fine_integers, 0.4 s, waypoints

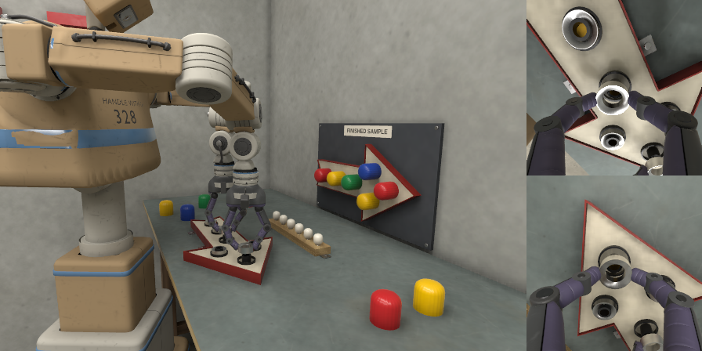R 367 -54 66, 0 0 -100, -100 0 0, 29, tips 0 -22 145, 0 24 146. L 300 79 65, 0 0 -100, 100 0 0, 29, tips 0 21 146, 0 -24 146. Base. Camera 421 -789 351, -2 99 -16, 100 2 0
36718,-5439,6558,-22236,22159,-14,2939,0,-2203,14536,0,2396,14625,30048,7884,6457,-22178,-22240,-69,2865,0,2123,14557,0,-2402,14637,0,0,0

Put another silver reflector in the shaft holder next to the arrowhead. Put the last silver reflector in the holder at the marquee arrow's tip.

36722,-5467,6549,-22240,22163,-9,1467,0,-163,13694,0,-802,13234,30212,7950,6400,-22205,-22256,-28,1414,0,64,13706,0,790,13272,15,-20,-5
